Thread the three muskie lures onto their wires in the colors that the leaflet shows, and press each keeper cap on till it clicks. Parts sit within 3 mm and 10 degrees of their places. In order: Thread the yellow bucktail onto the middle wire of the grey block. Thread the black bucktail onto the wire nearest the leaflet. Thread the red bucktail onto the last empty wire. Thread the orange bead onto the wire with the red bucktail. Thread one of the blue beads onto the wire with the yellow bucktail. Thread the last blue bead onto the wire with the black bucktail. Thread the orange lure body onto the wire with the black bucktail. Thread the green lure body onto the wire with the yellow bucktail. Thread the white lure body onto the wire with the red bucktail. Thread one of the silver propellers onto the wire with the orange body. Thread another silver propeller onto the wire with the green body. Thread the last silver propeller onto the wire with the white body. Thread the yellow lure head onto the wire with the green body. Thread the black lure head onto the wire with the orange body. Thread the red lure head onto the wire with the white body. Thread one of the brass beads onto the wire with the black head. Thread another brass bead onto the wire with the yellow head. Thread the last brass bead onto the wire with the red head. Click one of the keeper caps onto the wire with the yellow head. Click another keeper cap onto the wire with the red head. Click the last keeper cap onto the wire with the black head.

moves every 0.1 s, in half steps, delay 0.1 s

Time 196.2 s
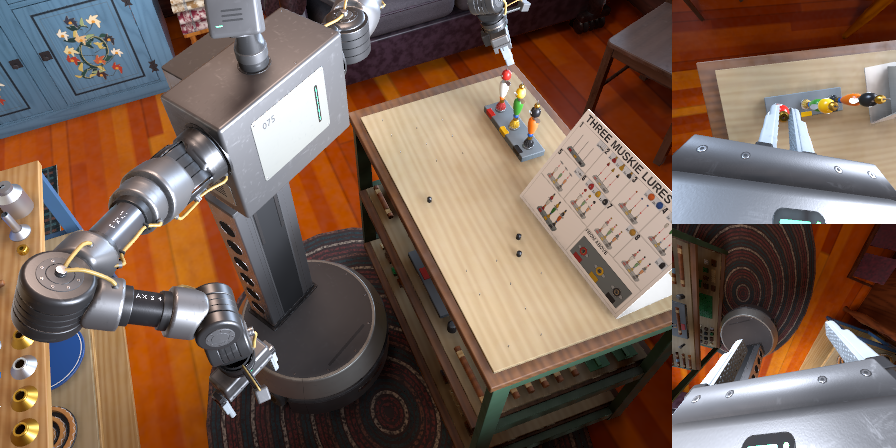C553 R434784362500600500435500424110e385678356 L601787599540591497496499400015e521715631

hold
L501502502
L500506500
L501508498
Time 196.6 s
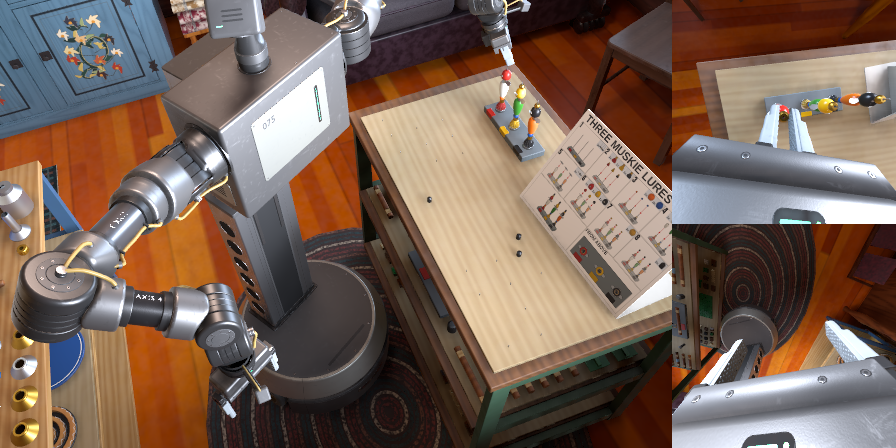C553 R434784362500600500435500424110e385678356 L601788599540591497496499400015e521715631

L501510498
L500510500
L499508502
hold
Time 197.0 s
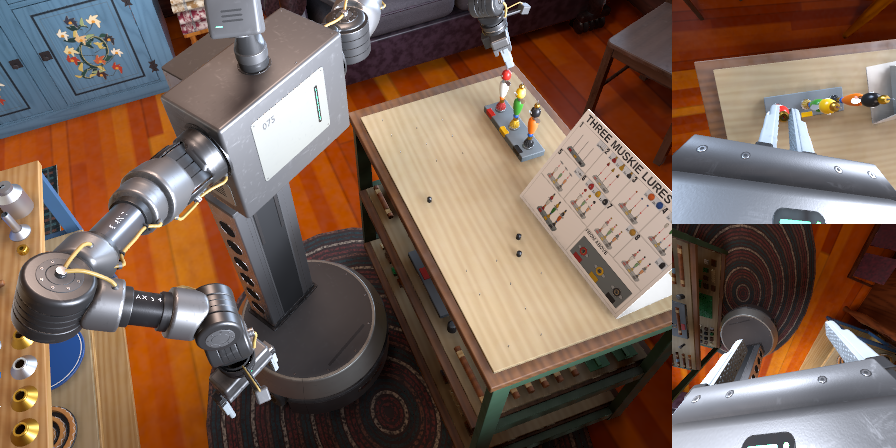C553 R434784362500600500435500424110e385678356 L601790599540591497496499400015e521716631

L500500500
hold
L500500500
L500508500
L500516500
